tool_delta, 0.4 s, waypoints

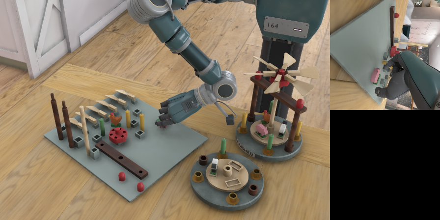R 1 830 1017, -55 65 53, -69 0 -73, 34, tips 15 13 125, 15 80 126, 6 43 74, -10 40 66, -22 39 59. Base. Camera 869, 0 62 79, 100 0 0

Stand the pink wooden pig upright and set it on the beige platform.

R513500512500500500499t500500500i500500500m500500500r499500500l500500500 B500500500
